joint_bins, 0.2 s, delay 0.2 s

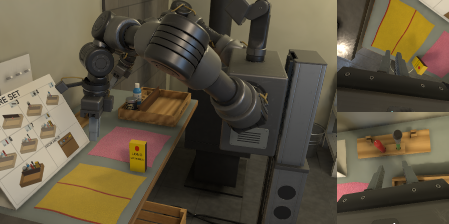R joints 121 22 -116 100 -62 -5 -17, 645 -168 152, 53 3 -85, 7 -100 0, 45. L joints 150 47 -135 110 -80 31 -29, 462 410 223, 8 2 -100, 18 -98 -1, 14. Torso joints 671. Base. Camera 111 1134 638, 19 -90 -40, -98 -22 3

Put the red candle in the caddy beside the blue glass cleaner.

124 123 128 118 131 127 123 104 128 128 128 129 128 128 129 34 128 128 128 128
